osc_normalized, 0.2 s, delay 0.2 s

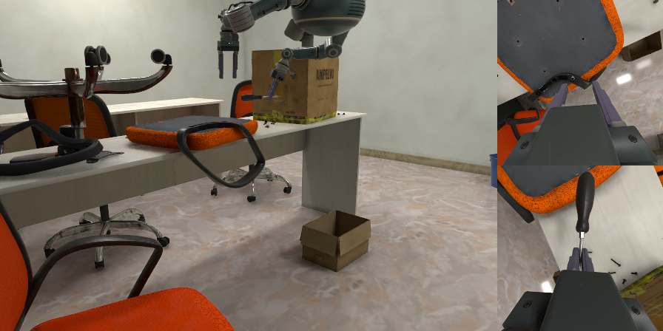R 382 -52 906, 17 38 -91, 91 -41 0, 5. L 262 307 1028, 8 -2 -100, -26 -96 -1, 48. Camera -1031 1351 1075, 72 -64 -25, -67 -74 -1

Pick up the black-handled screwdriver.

[-0.017, 0.050, 0.069, 0.098, -0.030, 0.028, 0.99, 0.047, -0.065, 0.061, -0.069, -0.012, -0.083, -0.21]
